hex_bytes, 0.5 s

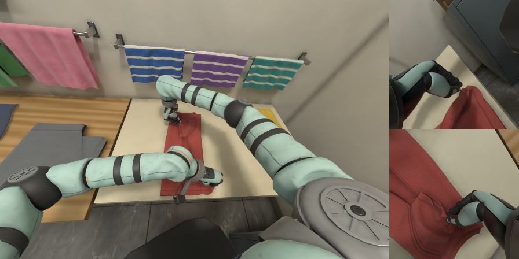R -30 491 431, 66 75 5, -74 67 -5, 0, tips 12 33 105, 18 41 105, 3 39 105. L 112 476 136, 18 98 1, -98 18 -7, 0, tips 11 -37 103, 19 -42 105, 2 -41 105. Base. Head -26 39. Camera 1265, 8 78 62, 99 -10 0

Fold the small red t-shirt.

7F45D97FB6D98017F6FEC8008008008008008008008008007FF7B979D7978017FF7F87FA92C80C7F76DF80580D6EE7FD800800800800800
